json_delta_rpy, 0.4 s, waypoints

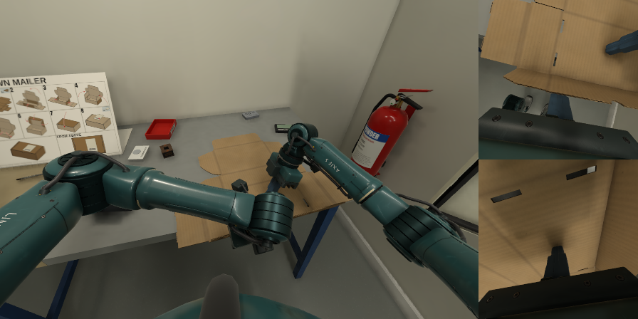R 502 -125 868, -17 36 -92, -97 -21 9, 0. L 359 -49 896, 38 8 -92, 21 -98 0, 0. Base. Head -4 41. Camera 111 -5 1354, 75 -5 -65, -7 -100 0

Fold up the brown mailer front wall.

{"right": {"position": {"x": -2.5, "y": -0.3, "z": -11.7}, "rotation": {"roll": -0.5, "pitch": 0.6, "yaw": 0.0}}, "left": {"position": {"x": 58.1, "y": 12.3, "z": 7.3}, "rotation": {"roll": 1.3, "pitch": -6.9, "yaw": -0.2}}}
